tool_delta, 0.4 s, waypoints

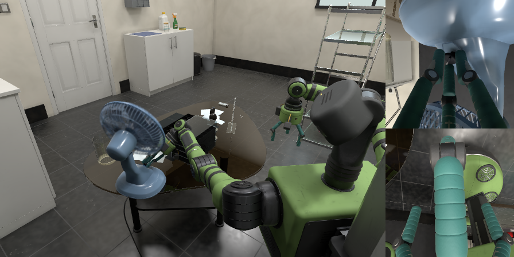R 387 534 867, 0 100 0, 99 0 10, 102. L -213 671 893, -72 60 -34, 63 36 -69, 17. Camera 750, 0 48 88, 100 0 0

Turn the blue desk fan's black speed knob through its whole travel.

R501499500500500500500 L501500501500500501495
